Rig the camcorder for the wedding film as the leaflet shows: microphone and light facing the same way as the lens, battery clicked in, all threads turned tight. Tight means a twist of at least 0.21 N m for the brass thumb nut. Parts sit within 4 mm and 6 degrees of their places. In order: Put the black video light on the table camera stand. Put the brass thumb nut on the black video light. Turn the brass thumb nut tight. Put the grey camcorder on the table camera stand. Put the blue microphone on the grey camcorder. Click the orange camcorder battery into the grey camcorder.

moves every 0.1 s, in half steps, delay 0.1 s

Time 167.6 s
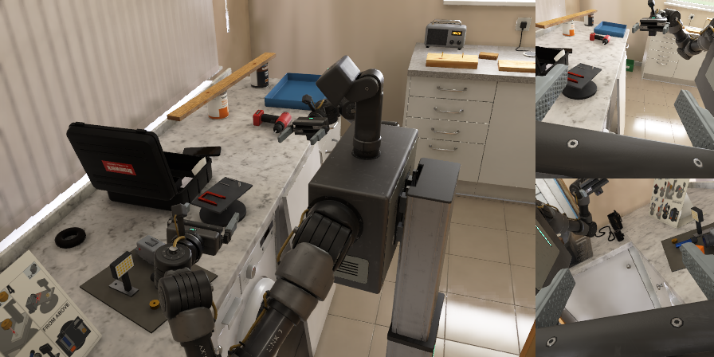C530 R510675599446507416418517554110e602707647 L456662487526507596596510474110e462710391

hold
R500496500 L500496500
R500484500e500486500 L500486500e500486500
R500470500e500468500 L500470500e502470501
R500456500e500456500 L500456500e500456500
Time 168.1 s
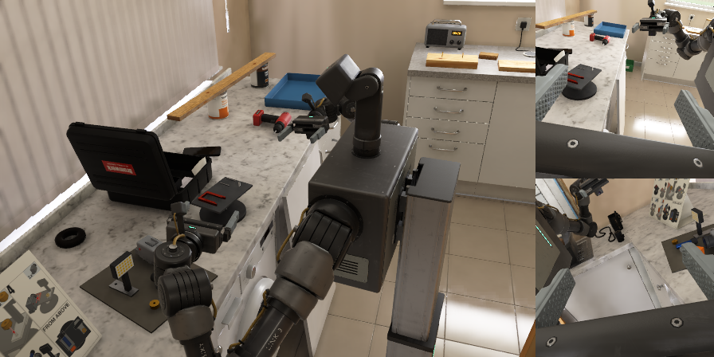C530 R510671599446507416418517554110e601704647 L456658487526507596596510474110e462707391

R502448499e497452503 L500446500e496448499
R500446500e497452503 L500448500e496450499
R500450500e499452502 L500450500e498452499
R500456500e500456500 L500456500e500456500
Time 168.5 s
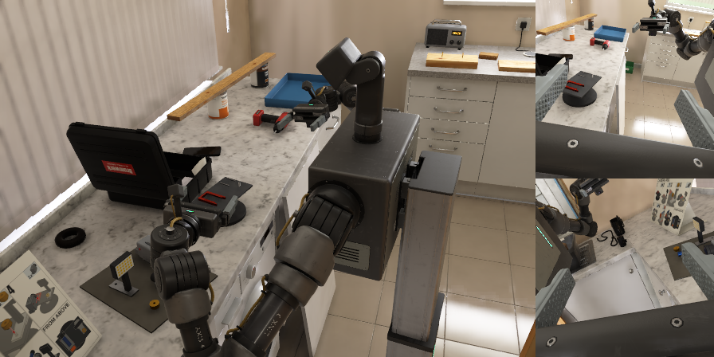C530 R510661599446507416418517554110e601694648 L456648487526507596596510474110e461697391

R500458500e501458498 L500456500e500458500
R500456500e500456500 L501456498e500456500
R500456500e500456500 L501456498e500456500
R500456500e500458500 L500456500e500458500
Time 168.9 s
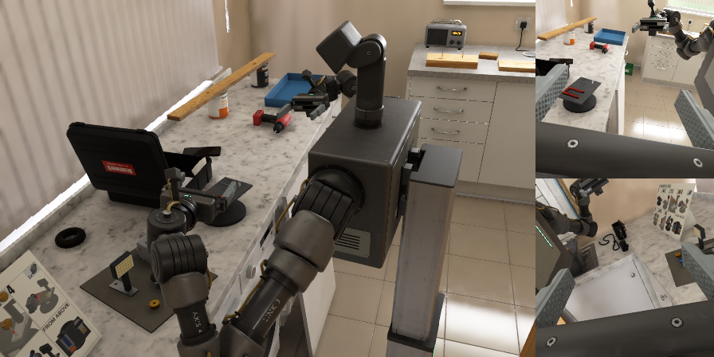C530 R510652599446507416418517554110e601685648 L456639486526507596596510474110e461688391

R500458500e500458500 L500456500e500458500
R500462500e502460499 L500462500e502460501
R500472500e504464495 L500474500e508470500
Re504480495 L500486500e508482502
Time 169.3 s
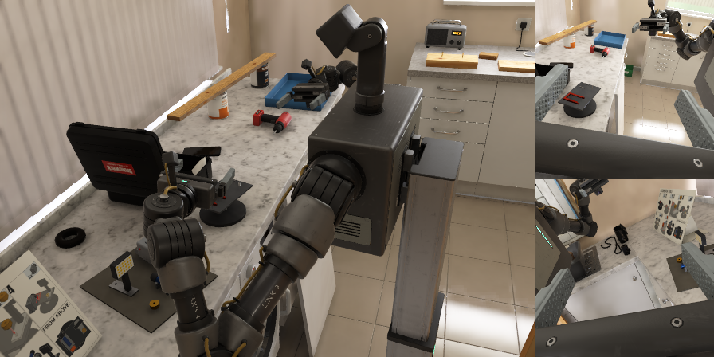C530 R510644599446507416418517554110e601677648 L456631486526507596596510474110e462680391

hold
R500500500
hold
R500498500
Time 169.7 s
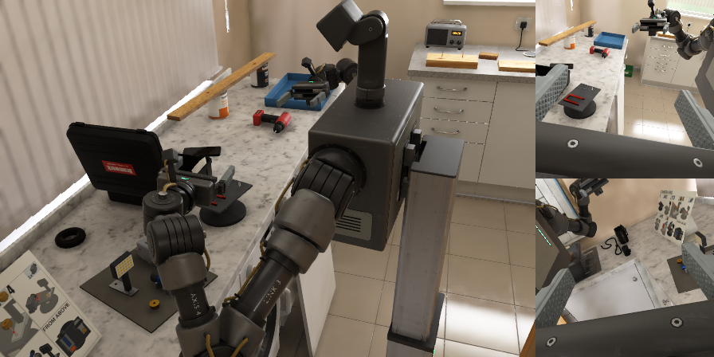C530 R510644599446507416418517554110e602676647 L456630486526507596596510474110e462679391

hold
L490500493494500492500
L477500485486498484500
L468502481475494472500
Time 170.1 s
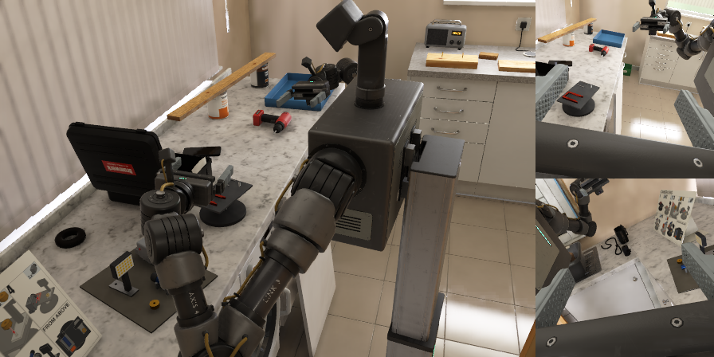C530 R510644599446507416418517554110e602676647 L454631485526510596597503474110e462676389

L464504480465492461500
L464504481461490456500
L466502482459486453500
L466504482457482453500
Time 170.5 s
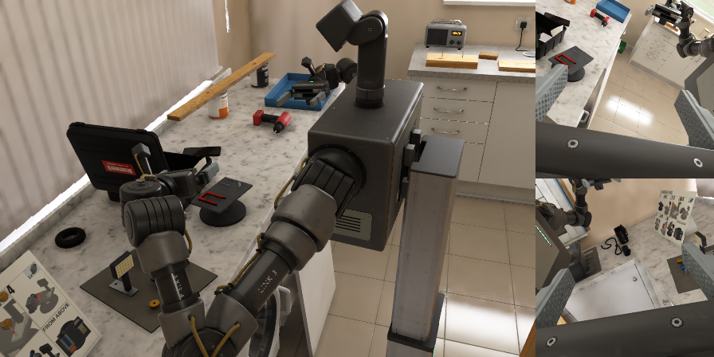C530 R510644599446507416418517554110e602676647 L446631481525527593594468484110e459659382

L466504480457478453500
L468502481459476455500e483418493
L468502481458474457500
L466502482459472459500e465436519
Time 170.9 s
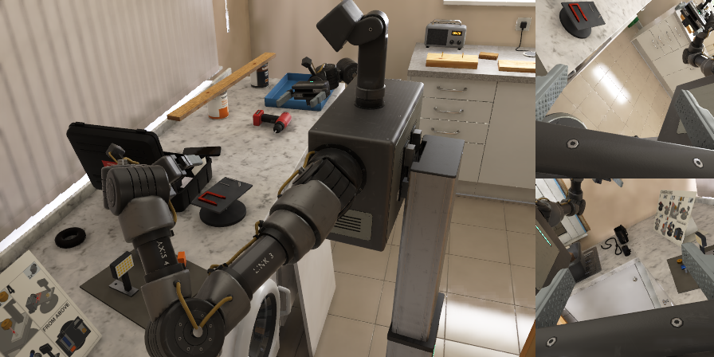C530 R510644599446507416418517554110e602676647 L440632477523547585578438513110e455641380

L466502482459470459500e469436522
L471502484466470465500e479444515
L475500485470474473500e490440507
L477502485473476478500e501434504
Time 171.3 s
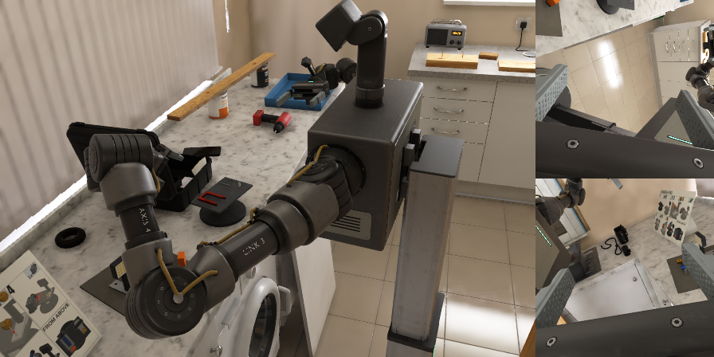C530 R510644599446507416418517554110e602676647 L433633474520562576554428544110e451629383

L474500482476478481500e507434498
L468498481478478481500e508432502
L462498479480478482500e509430505
L455496475483482485500e507428510
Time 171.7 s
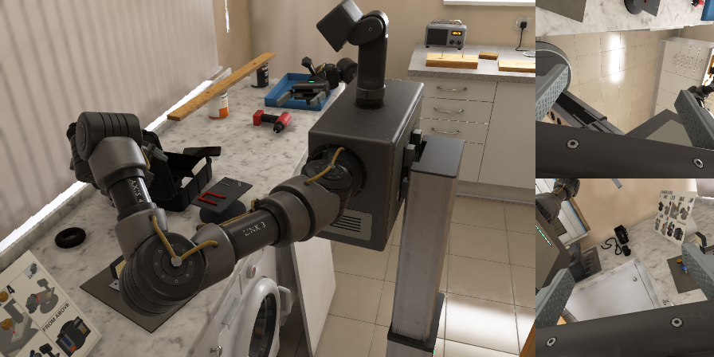C530 R510644599446507416418517554110e601676647 L427632470518570569536430562110e452615384

L437492466490490493500e509426513
L428490455e507428519
L449498452e512450508
L480510461e516478494
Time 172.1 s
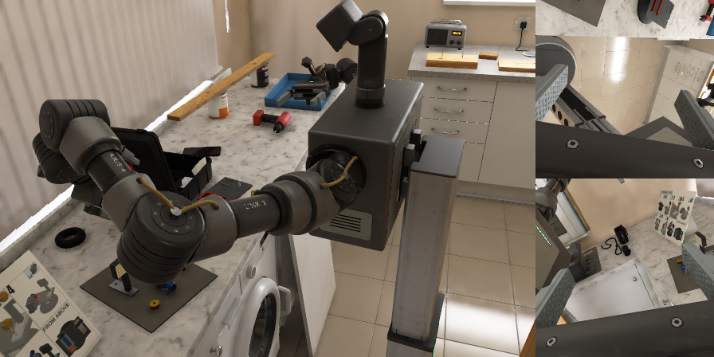C530 R510644599446507416418517554110e601676647 L414631462518573566530432567110e454602386

L505522476e519500483
L515526492e518510480
L513518499
hold
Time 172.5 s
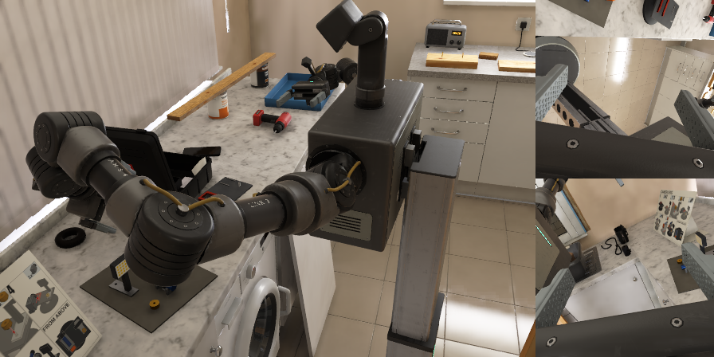C530 R510643599446507416418517554110e601676647 L416635459518573566531432567110e457602383

L499502502
hold
hold
B500500496
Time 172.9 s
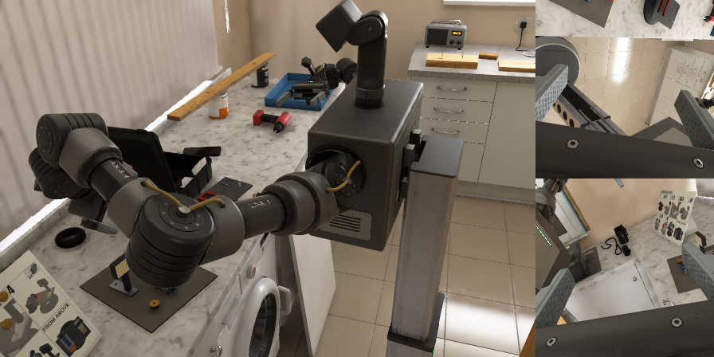C530 R510644599446507416418517554110e601676647 L416635459518573566531432567110e457603383

B500500489
B500500480
B500500472
B500500465
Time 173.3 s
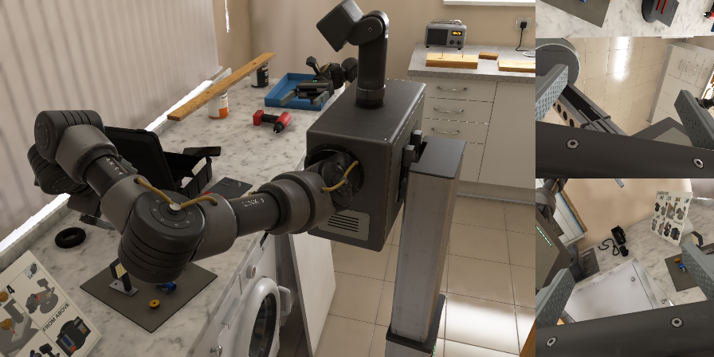C530 R515643601442507419421517558110e609676645 L414635466521573565534432565110e451603388

R501500502 L501498504 B500500458
B500500451
B500500444
R502500501 L499500502 B500500439
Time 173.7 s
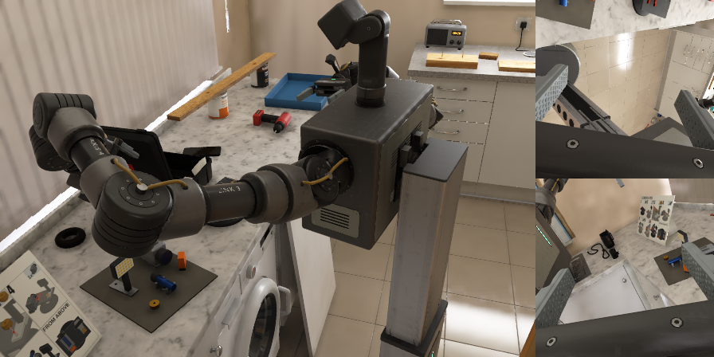C530 R529643607431507428429517569110e628676637 L410635487530573562543432560110e436603404

B500500433
B500500428
R502500501 B500500424
B500500421
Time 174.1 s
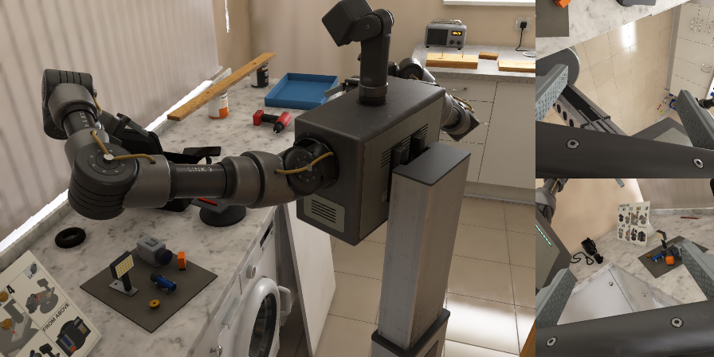C530 R551643611418507444445517582110e654676619 L410635519542573554554432550110e418602433

R502500499 B500500419
B500500415
L502500501 B500500413
R502500501 B500500413
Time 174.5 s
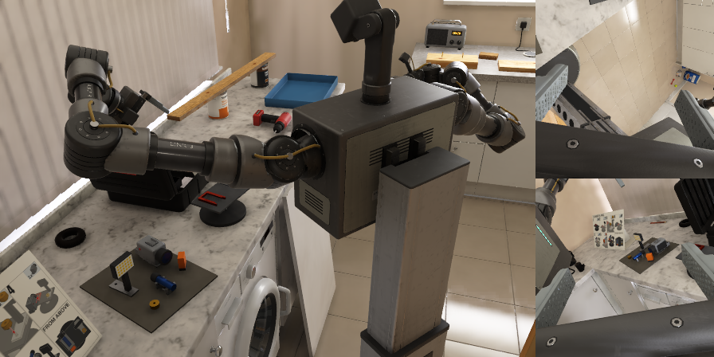C530 R577643609407507465467517593110e679676593 L418635555554573542565432535110e405602469

B500500413
B500500414
B500500418
B500500420
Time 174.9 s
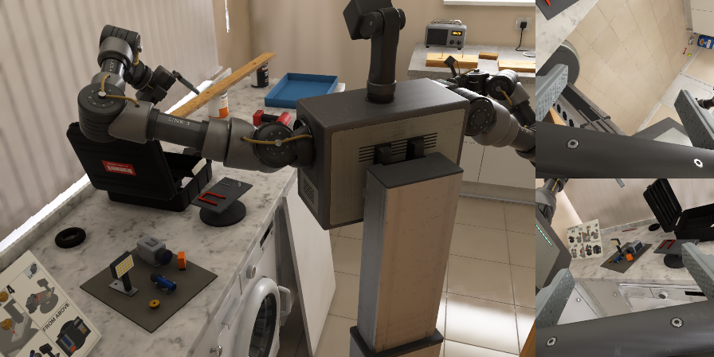C530 R603644602401507490491517598110e698676560 L435635588563573527571432518110e401602508

B500500424
B500500426
B500500431
B500500438
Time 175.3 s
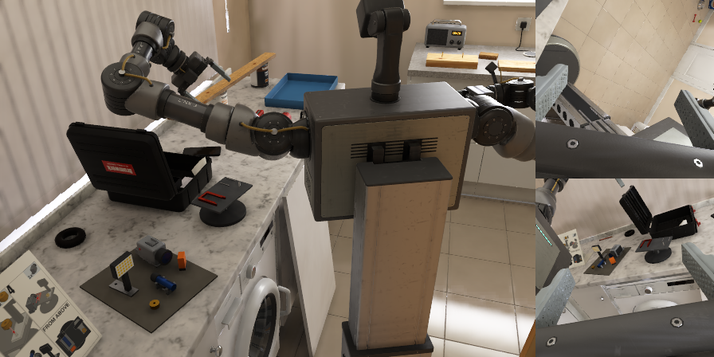C530 R623644590401507511512517598110e707676529 L456635613567573513573432502110e406602542

R498500499 L499500498 B500500444
B500500450
B500500456
B500500463
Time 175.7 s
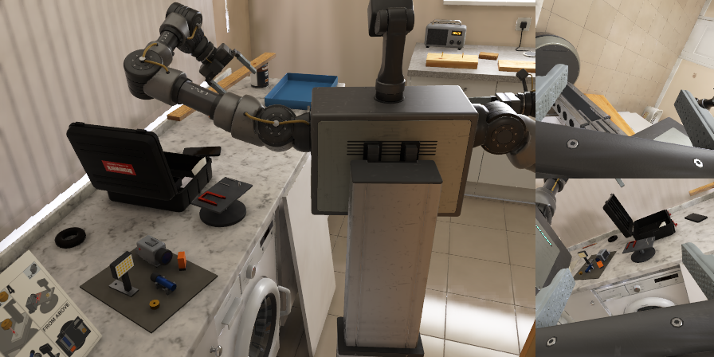C530 R636644579404507526527517595110e709676507 L474635627568573503573432491110e413603565

L498500499 B500500471
B500500480
R498500501 B500500487
L496500499 B501500495
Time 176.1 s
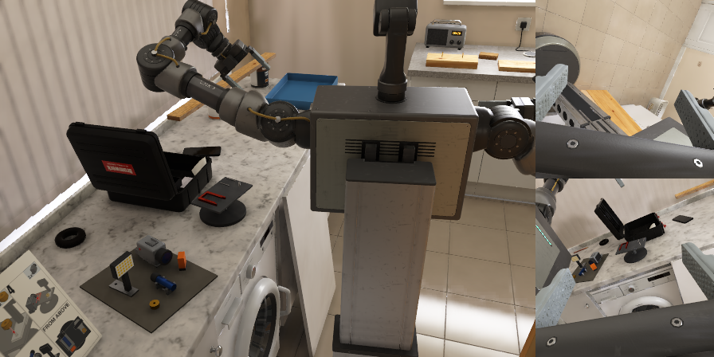C530 R640644574406507532533517593110e708676497 L482635632568573499572432486110e418603574

B507500499
B519500501
B531500501
B543500501
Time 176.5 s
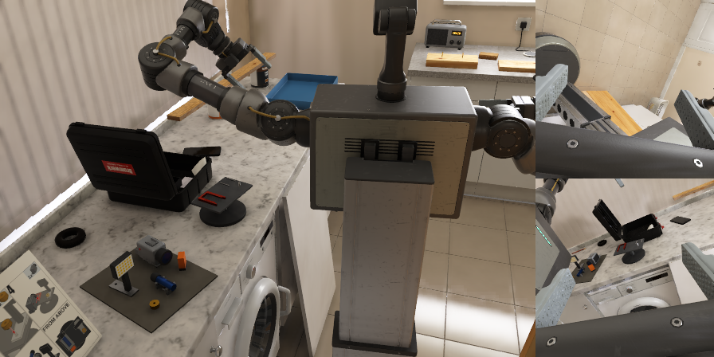C530 R641643579406507533533516593110e710676504 L483635637569573499572432486110e419603581

L504504516 B552500500
B560500500
B565500501
B566500501
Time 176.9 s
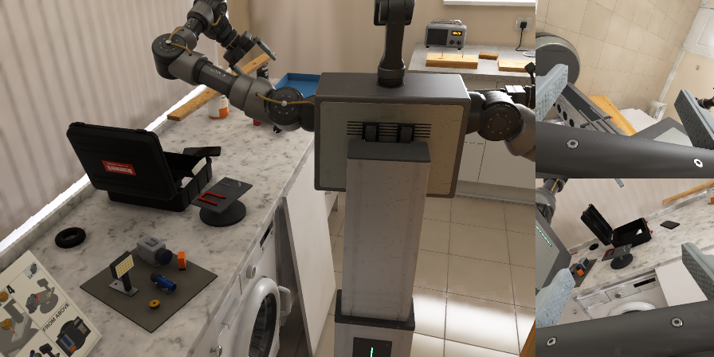C530 R646644605406507532533517593110e715676527 L488635663568573499572432486110e424603605

B566500500
B562500500
B556500500
B548500500
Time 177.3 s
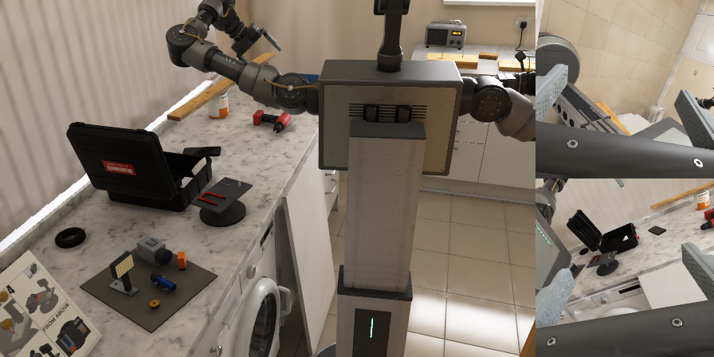C530 R651644632406507532533517593110e720676553 L493636690568573498572432486110e429603631

B538500500
B525500501
B512500500
B503500503
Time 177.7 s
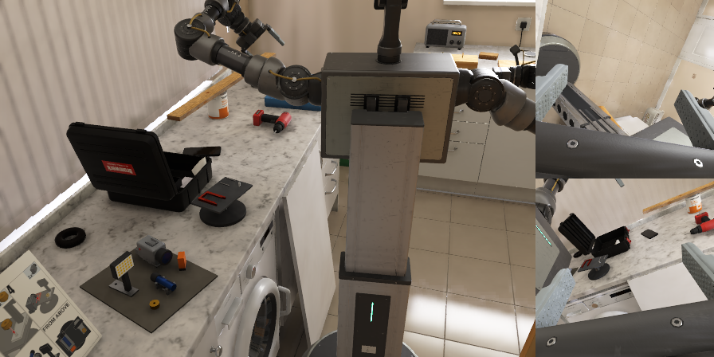C530 R654644644406507532533517593110e722676565 L495636702568573498572432487110e431603642

B500500509
B500500518
B500500527
R498500508 L498504506 B500500535
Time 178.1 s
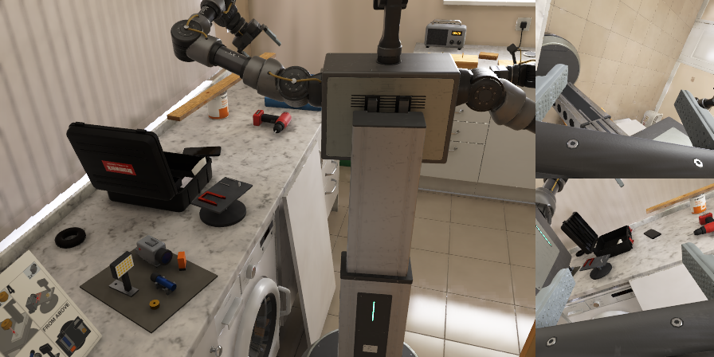C530 R650644646404507528529517594110e722676572 L489635696568573502573432490110e428603636

B500500544
L497500497 B500500551
B499500558
R499500498 L497498495 B499500563
